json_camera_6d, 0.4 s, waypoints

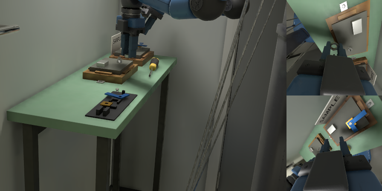R -9 -270 1556, -52 84 16, 62 24 75, 35. L -50 -146 1318, -7 95 32, -70 -27 66, 26. Base. Camera 376, 6 -95 -32
{"right": {"position": [-0.009, -0.270, 1.556], "rotation": [-0.592, -0.485, 0.644, 0.617, 0.242, 0.749], "gripper": 0.035}, "left": {"position": [-0.050, -0.146, 1.318], "rotation": [-0.712, 0.176, -0.679, -0.699, -0.272, 0.662], "gripper": 0.026}, "base": [0.000, 0.000, 0.000]}

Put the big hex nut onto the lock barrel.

{"right": {"position": [-0.009, -0.270, 1.556], "rotation": [-0.592, -0.485, 0.644, 0.617, 0.242, 0.749], "gripper": 0.035}, "left": {"position": [-0.065, -0.157, 1.347], "rotation": [-0.257, 0.290, -0.922, -0.964, -0.145, 0.223], "gripper": 0.016}, "base": [0.000, 0.000, 0.000]}
